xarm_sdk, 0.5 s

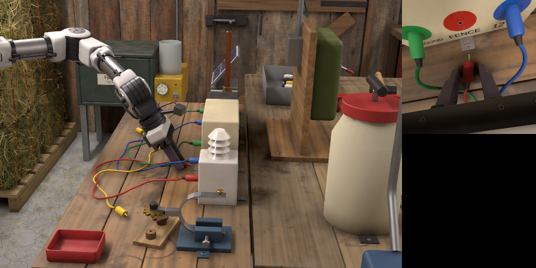R 843 -54 15, 51 -2 -86, -4 -100 0, 32. Camera 917 -1412 605, -1 94 -35, 100 2 1
arm.set_servo_cartesian([842.6, -54.3, 15.5, -179.8, -30.4, -2.6])
arm.set_gripper_position(249)

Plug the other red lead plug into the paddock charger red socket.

arm.set_servo_cartesian([844.1, -56.4, 16.4, -180.3, -30.6, -13.7])
arm.set_gripper_position(251)
